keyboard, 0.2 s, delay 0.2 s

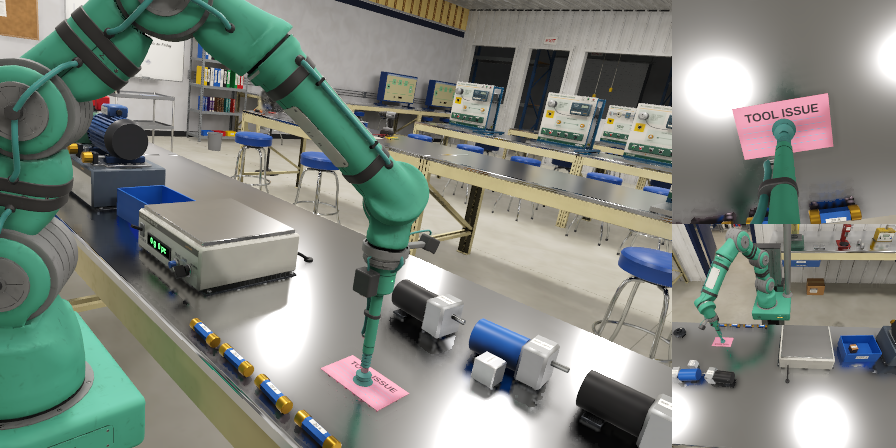R 105 457 683, 0 100 0, 69 0 -73, 0. Camera 459, 4 28 96, 99 -13 0

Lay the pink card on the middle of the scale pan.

> r11
